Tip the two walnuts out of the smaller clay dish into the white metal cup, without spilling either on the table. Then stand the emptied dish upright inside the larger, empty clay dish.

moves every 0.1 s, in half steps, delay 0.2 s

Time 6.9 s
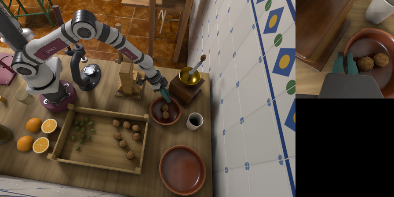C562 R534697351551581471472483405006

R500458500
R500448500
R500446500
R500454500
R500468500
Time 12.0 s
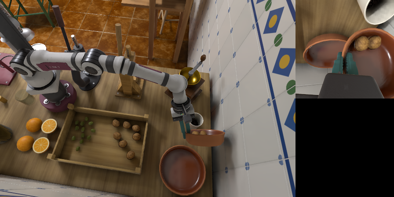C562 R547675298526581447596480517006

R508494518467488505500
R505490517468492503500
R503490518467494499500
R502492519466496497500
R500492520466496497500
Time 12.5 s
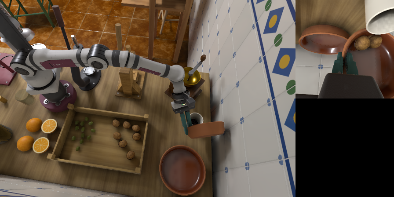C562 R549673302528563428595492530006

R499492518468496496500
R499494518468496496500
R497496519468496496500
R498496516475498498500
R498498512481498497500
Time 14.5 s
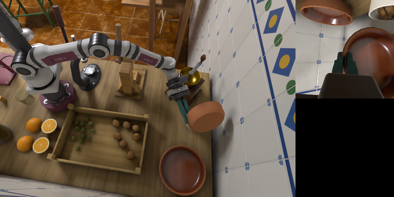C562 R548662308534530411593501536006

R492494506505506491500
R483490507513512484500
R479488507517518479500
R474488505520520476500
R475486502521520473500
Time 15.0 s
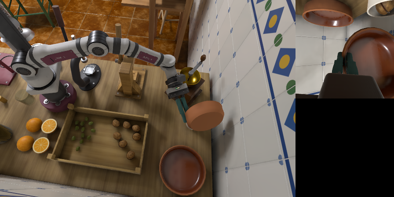C562 R545661309530534411595489528006

R475490498521522473500
R477492492522522475500
R480494489522520475500
R482498488521520473500
R485502485519522474500
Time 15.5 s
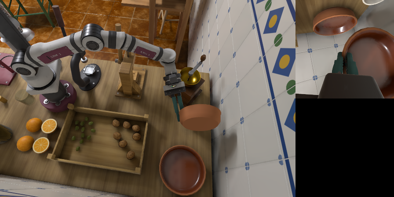C562 R538658308523546414593464505006

R488502483520522476500
R490504482522520475500
R493506479521520473500
R496508480519520474500
R498508479519520474500
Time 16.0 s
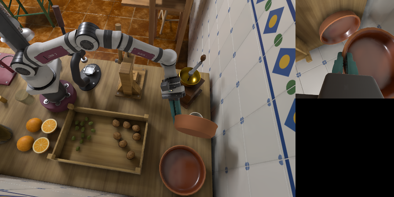C562 R535660304518559421581445478006

R500510480519520474500
R501510478519522474500
R504510479519520474500
R506510478521520473500
R508512479521520473500
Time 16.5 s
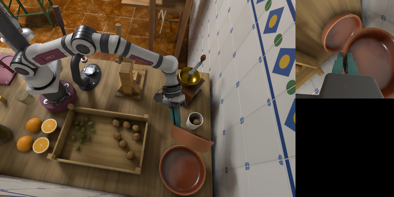C562 R535663298518569430560436453006

R510512478519520474500
R509514476519520474500
R512514477519520474500
R514514477519522474500
R515514478519522474500
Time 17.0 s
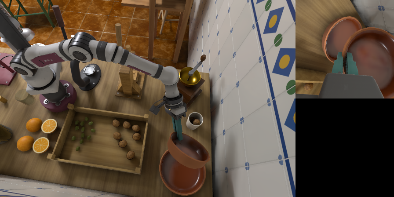C562 R538667292523577441534437430006

R515514478521520473500
R516516478519520474500
R519518479519520474500
R520518481519520474500
R521518482519520474500
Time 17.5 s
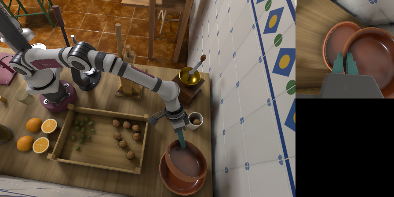C562 R542671287531582452505448415006

R521520482519520474500
R521520484519520474500
R520522487519522474500
R522520490520520476500
R520520491518518477500
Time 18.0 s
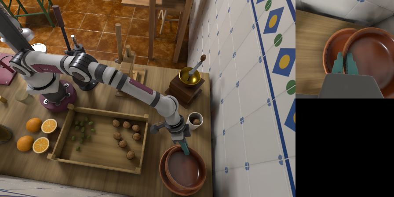C562 R547677282542582461477468408006

R517514495512514482500
R510508498507510491500
R504502498503504497500
R502500499
hold
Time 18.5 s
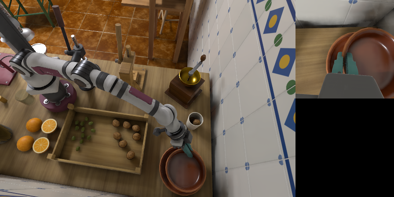C562 R551681281548580465464482408006

hold
R498506501500500500500
R497514503
R498526505
R498534505501500502500
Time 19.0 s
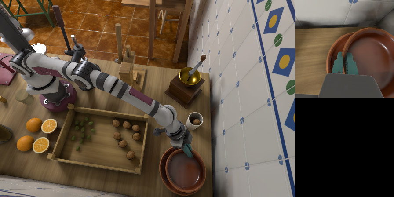C562 R551682282549580466464483408006

R499538503
R498536501500500500500
R498534501
R500528500
R500518500
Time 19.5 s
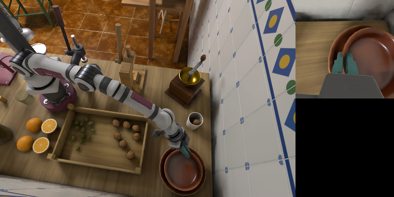C562 R551692282548581467464484408006

R500510500
hold
R500502500500500500510
R500500500500500500508
hold
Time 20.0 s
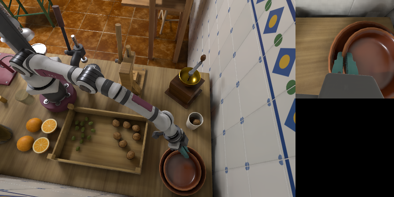C562 R551695282548581467464484408006

R499498498
hold
R498494501
R497486503
R493472509
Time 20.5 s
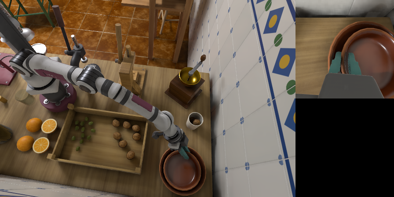C562 R551694282548581467464483408014

R490454513
R484436518
R481422521
R480414524
R482418523501500502540
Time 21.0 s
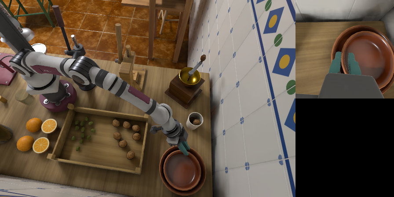C562 R547681286549581466464483408014

R484438518501500502540
R490460511500500500540
R495482504500500500540
R499494503501500502537
R500500500
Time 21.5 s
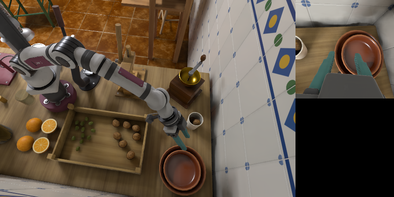C562 R544667290549581466464483408055

hold
hold
hold
hold
hold
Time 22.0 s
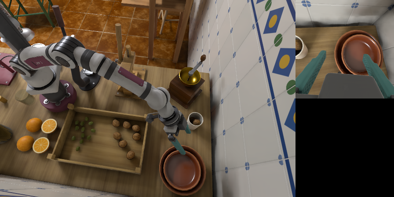C562 R544667290548581467464483408080

hold
hold
hold
hold
hold
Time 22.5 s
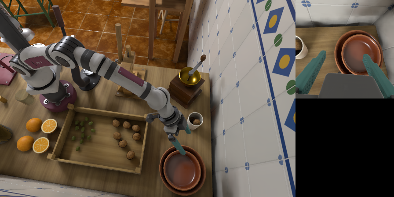C562 R544667290548581467464483408080

hold
hold
hold
hold
hold
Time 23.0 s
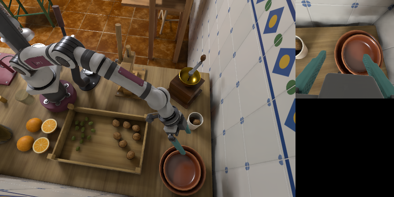C562 R544667290548581467464483408080

hold
hold
hold
hold
hold
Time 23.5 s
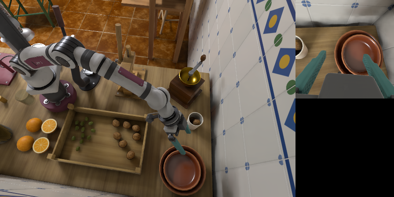C562 R544667290548581467464483408080

done
